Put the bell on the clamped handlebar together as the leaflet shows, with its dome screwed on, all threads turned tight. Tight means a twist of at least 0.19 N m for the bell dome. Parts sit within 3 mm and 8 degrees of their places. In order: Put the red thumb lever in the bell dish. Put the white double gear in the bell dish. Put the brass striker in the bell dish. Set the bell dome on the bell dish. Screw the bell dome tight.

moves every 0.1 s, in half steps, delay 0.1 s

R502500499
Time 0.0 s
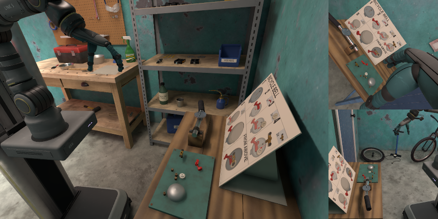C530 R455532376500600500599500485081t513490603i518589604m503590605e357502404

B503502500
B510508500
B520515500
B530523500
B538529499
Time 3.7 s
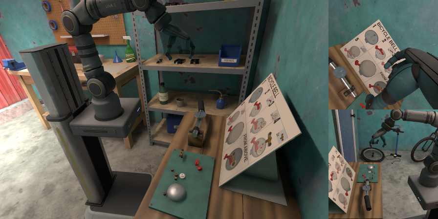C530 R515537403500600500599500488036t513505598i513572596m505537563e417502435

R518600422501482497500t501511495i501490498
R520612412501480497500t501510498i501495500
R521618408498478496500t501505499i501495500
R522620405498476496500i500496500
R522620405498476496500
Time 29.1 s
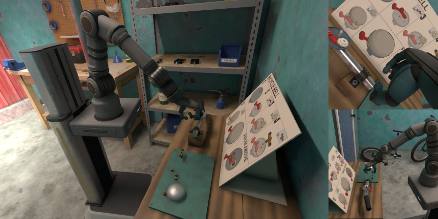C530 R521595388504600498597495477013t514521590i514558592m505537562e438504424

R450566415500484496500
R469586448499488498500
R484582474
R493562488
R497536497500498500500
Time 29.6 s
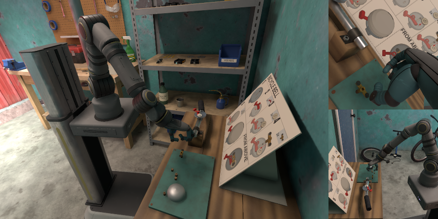C530 R512607371507600499599493488013t514521590i514558592m505537562e441509411

hold
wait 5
R503500501
hold
hold
hold
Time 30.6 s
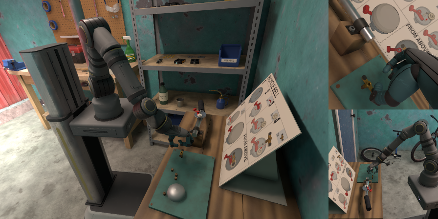C530 R511612371507600499599493489013t514521590i514558592m505537562e443510408

R502514499i500499500
R502528499
R501538497
R501540497
R499538498499502498500
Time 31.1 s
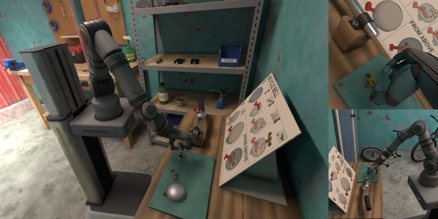C530 R511616371507600500599493489013t514521591i514557592m505537562e444512406

R500534500
R500524500
hold
hold
hold
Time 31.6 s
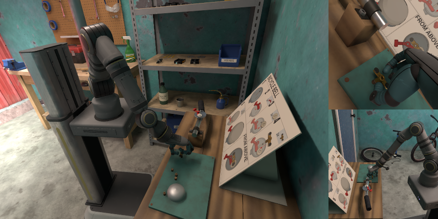C530 R511622371508600499599492488013t514521591i514557592m505537562e445515401

hold
Rt500505500i500495500
hold
Ri500495500
Ri501495500
Rt500502500i500495500
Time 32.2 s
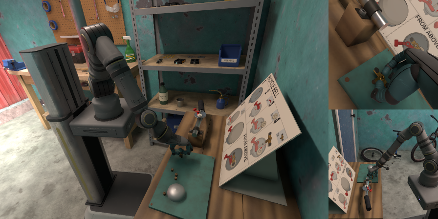C530 R511622371508600499599492488006t514526591i515552592m506537562e445515401

Ri500495500
Rt500502500i500495500
Rt500499499i500499499
Rt501502498i501497497m500500499
Rt501504497i501496496m500500497
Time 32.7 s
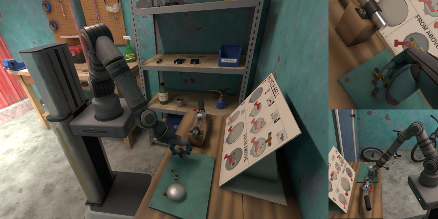C530 R511622371508600499599492488003t514526590i515547592m506537562e445515401

Rt501505497i501495497
Rt501506498i501495498m500500497
Rm500500497
Rt500505499
Ri501494498m500500497
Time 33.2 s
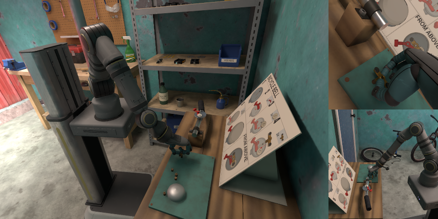C530 R511622371508600499599492488001t515528590i516547591m506537558e445515401

hold
R500498500
R500486500t501506498m500500498
R500472500
R501456502
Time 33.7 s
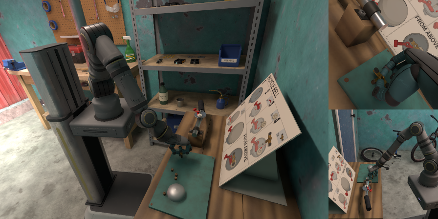C530 R511621371508600499599492488001t514528590i516546592m506537555e445515402

R501444502m500501498
R503422503501498502500
R508404509
R520396531501496502500
R537402558
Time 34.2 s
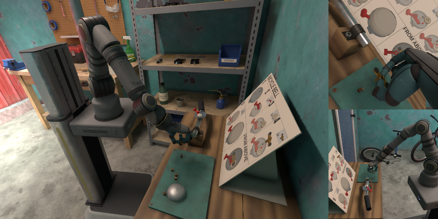C530 R512606372508600499599492489002t514528590i516546592m506538553e442509410

R554430588502496499500
R567460608502496499500
R575482620502494499500
R576492624
R575494620502496499500
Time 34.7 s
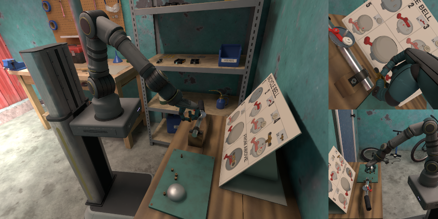C530 R524595392508600500599492492002t514528590i516546592m506538553e439505422

R570496614502496499500
R560496596
R547496578
R530496548500498500500
hold
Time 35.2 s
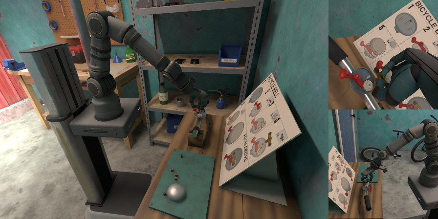C530 R537594413508600501600492494002t514528590i516546592m506538553e444505427

hold
hold
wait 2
R501504497500502500500
R501506497499504498500
R501510497499506498500
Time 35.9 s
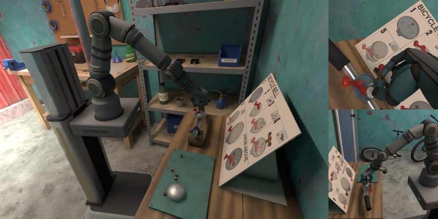C530 R538594414508600501600492494002t514528590i516546592m506538553e445505428

R502512499
R500512500
R499512498
R499512498
R502512499
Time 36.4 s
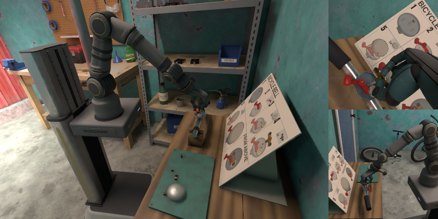C530 R538597414508600500599492492002t514528590i516546592m506538553e446506427

R502512499
R502512499
R500510500
R501510497
R502512499
